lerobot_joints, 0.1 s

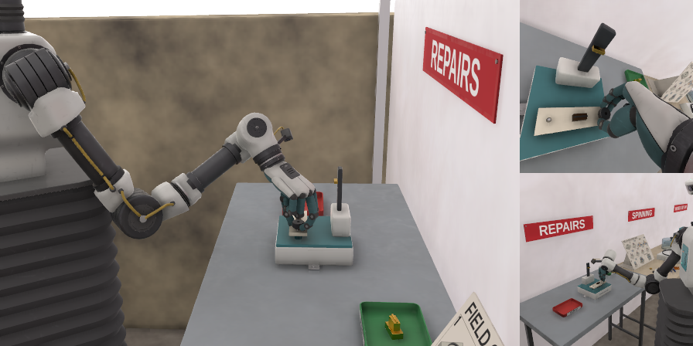R joints 25 6 96 -27 -100 54, 494 -359 89, 0 0 -100, 41 -91 0, 19, tips 15 30 124, 24 64 125, 6 65 124, -10 41 63, -21 40 57. Torso joints 352. Base. Camera -153 -1356 591, 46 83 -31, 87 -49 -2
{"j1.pos": 24.7, "j2.pos": 6.4, "j3.pos": 96.5, "j4.pos": -27.2, "j5.pos": -100.2, "j6.pos": 54.5, "grip.pos": 20, "thumb_x.pos": 15.2, "thumb_y.pos": 29.9, "thumb_z.pos": 123.7, "index_x.pos": 23.9, "index_y.pos": 63.9, "index_z.pos": 124.5, "middle_x.pos": 5.7, "middle_y.pos": 64.6, "middle_z.pos": 124.5, "ring_x.pos": -9.6, "ring_y.pos": 40.5, "ring_z.pos": 63.0, "little_x.pos": -21.0, "little_y.pos": 39.6, "little_z.pos": 57.1, "t1.pos": 352.0, "forward.pos": 0.0, "left.pos": 0.0, "turn_left.pos": 0.0}

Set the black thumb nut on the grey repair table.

{"j1.pos": 22.8, "j2.pos": 8.5, "j3.pos": 99.8, "j4.pos": -22.0, "j5.pos": -97.9, "j6.pos": 48.0, "grip.pos": 5, "thumb_x.pos": 17.2, "thumb_y.pos": 50.6, "thumb_z.pos": 117.2, "index_x.pos": 21.8, "index_y.pos": 55.0, "index_z.pos": 122.4, "middle_x.pos": 5.6, "middle_y.pos": 55.2, "middle_z.pos": 120.9, "ring_x.pos": -9.6, "ring_y.pos": 40.6, "ring_z.pos": 60.7, "little_x.pos": -20.5, "little_y.pos": 39.6, "little_z.pos": 55.1, "t1.pos": 352.1, "forward.pos": 0.1, "left.pos": -0.1, "turn_left.pos": 0.0}
